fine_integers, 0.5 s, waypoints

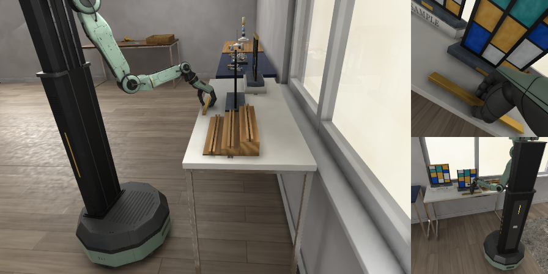R 497 408 820, -1 9 -100, 99 11 0, 26, tips 20 34 148, 27 79 150, 5 79 150, -16 80 145. Base. Camera 874 -1091 1381, -23 86 -46, 97 23 -5
49691,40799,82035,-20502,-22876,-882,2605,1953,3363,14828,2698,7907,14979,480,7850,14983,-1597,7972,14513,0,0,0

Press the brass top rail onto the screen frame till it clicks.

49700,40791,82062,-20609,-22782,-919,1727,1959,3303,14837,2696,6992,14986,480,6865,14994,-1596,7177,14515,36,0,2
